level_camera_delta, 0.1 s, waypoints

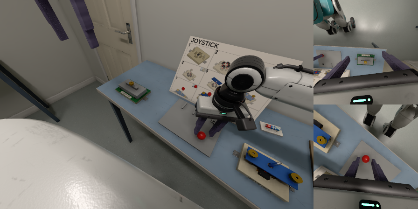R 184 389 199, 0 100 0, -99 0 17, 46. L -241 115 364, 0 100 0, -89 0 45, 128. Base. Camera 444, 0 75 66, 100 0 0

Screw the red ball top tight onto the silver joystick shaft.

R500502500500472500500 L500500500
